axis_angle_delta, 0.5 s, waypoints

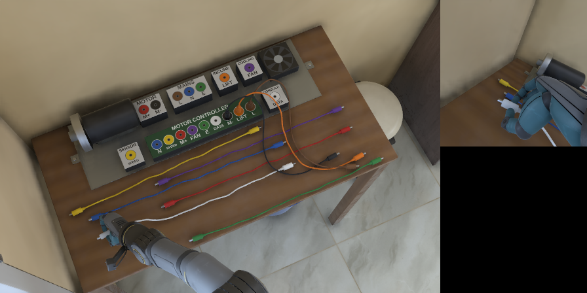R 533 215 50, 3 41 -91, 100 6 6, 3, tips 15 28 90, 16 48 91, 6 37 55. Base. Camera 153 65 1424, 32 -14 -94, -41 -91 -1

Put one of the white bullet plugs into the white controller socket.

position: 3.8 -9.1 8.3; rotation: -0.77 -0.51 0.39 23.1; gripper: 0.0; thumb: 0.1 0.5 -0.2; index: 0.1 -0.5 -0.2; middle: 0.0 0.1 -0.3
base: 0.0 0.0 0.0
